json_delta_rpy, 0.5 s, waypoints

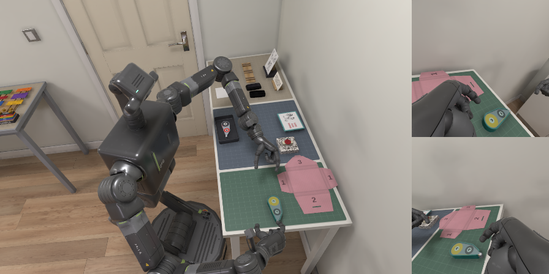R 501 -121 124, -30 76 -58, 93 37 0, 40, tips 15 9 125, 15 85 125, 6 43 74, -10 40 66, -21 39 60. L 459 130 128, 3 -82 -57, -100 -3 -1, 46, tips 15 -5 125, 15 -88 125, 6 -43 74, -10 -40 66, -21 -39 60. Base. Camera 500 -544 1056, -27 62 -73, 95 29 -11

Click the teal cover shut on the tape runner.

{"right": {"position": {"x": -0.8, "y": -5.8, "z": 4.1}, "rotation": {"roll": 0.3, "pitch": 0.3, "yaw": 0.2}, "thumb": {"thumb_x": 0.0, "thumb_y": 0.4, "thumb_z": -0.1}, "middle": {"middle_x": 0.0, "middle_y": 0.4, "middle_z": -0.2}, "ring": {"ring_x": -0.1, "ring_y": 0.0, "ring_z": -0.6}, "little": {"little_x": 0.4, "little_y": -0.1, "little_z": 0.1}}, "left": {"position": {"x": 0.0, "y": -0.1, "z": -0.2}, "grip": 0.47, "thumb": {"thumb_x": 0.1, "thumb_y": -0.1, "thumb_z": 0.0}, "index": {"index_x": -0.1, "index_y": 0.5, "index_z": 0.1}, "middle": {"middle_x": 0.0, "middle_y": 0.0, "middle_z": -0.6}, "ring": {"ring_x": 0.0, "ring_y": 0.0, "ring_z": 0.1}, "little": {"little_x": 0.4, "little_y": -0.1, "little_z": -0.5}}, "base": {"forward": -0.1, "left": 0.1, "turn_left": 0.0}}
